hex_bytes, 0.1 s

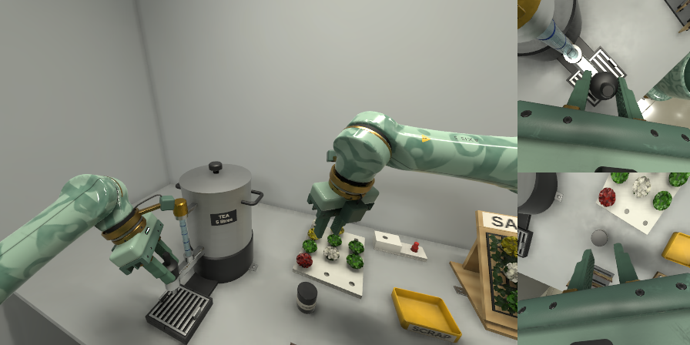R 146 279 348, -7 97 25, 97 0 26, 30. L -193 365 323, 42 90 9, 19 0 -98, 35. Base. Head -20 23. Camera 1269, 0 39 92, 100 0 0

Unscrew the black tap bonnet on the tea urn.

800800800800800800BA27FE7F97FD93B7F8580C8D800800800800800
